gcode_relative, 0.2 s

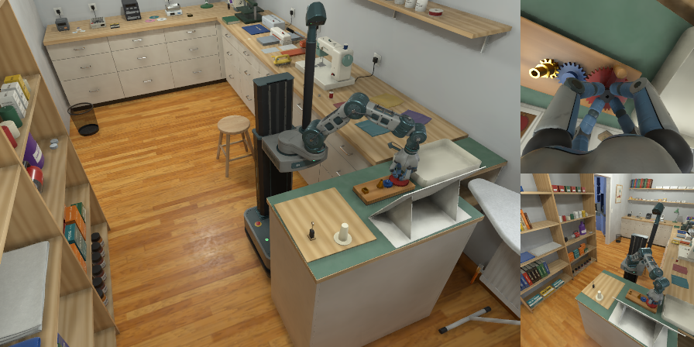R 519 370 951, -12 1 -99, 37 93 -4, 19, tips 0 -19 157, 19 0 158, 0 19 157, -19 0 157. Base. Camera 1497 -742 2070, -72 28 -63, 39 92 -3

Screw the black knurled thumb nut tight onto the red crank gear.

G91 G1 X0.0 Y0.0 Z0.0 A-2.9 B-0.5 C-23.6 S4.6
